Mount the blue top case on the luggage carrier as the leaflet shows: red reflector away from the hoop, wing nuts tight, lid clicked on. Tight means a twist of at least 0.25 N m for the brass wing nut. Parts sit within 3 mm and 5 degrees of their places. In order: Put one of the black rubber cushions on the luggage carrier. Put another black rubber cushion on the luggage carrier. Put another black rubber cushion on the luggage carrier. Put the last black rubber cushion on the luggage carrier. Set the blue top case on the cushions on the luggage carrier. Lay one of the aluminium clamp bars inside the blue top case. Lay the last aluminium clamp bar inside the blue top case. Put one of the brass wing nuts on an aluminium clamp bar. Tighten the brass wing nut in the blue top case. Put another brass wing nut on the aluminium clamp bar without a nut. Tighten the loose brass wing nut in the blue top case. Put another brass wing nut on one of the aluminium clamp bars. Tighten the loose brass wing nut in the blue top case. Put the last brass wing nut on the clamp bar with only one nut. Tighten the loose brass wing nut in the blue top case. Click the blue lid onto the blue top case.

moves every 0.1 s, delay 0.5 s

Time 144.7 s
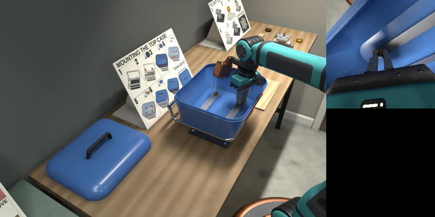C537 R578675493500600499418500443016

hold
hold
hold
R500499499501500500476
hold
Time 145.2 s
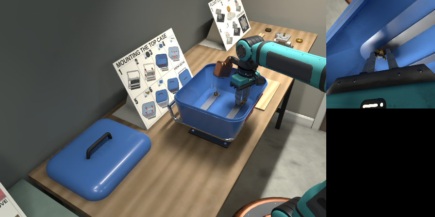C537 R578675493500600499417500444031

hold
R501499500
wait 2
R501499500500508500500
R501499500500514500500
R501499500500514500500
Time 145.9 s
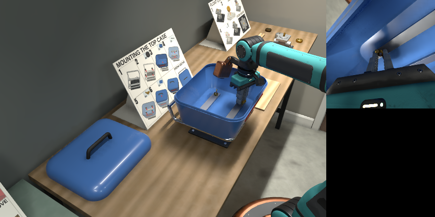C537 R578675493500600500417500443016

hold
hold
hold
R501499500500503501500
hold
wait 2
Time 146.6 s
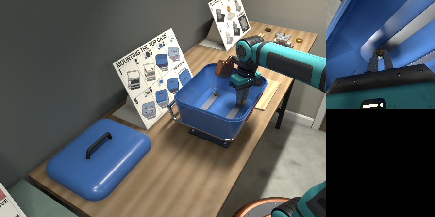C537 R578675493500600500412500452016

R501499500500502500515
R501499500500502500514
hold
hold
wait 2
R501486499
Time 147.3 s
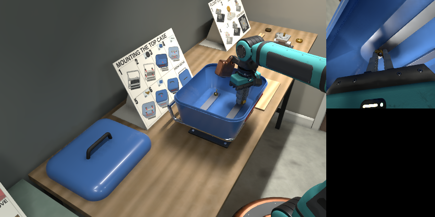C537 R578675493500600500411500454031

R501471500
R503452503
R505440508
R510435516
R514437525
R521449538
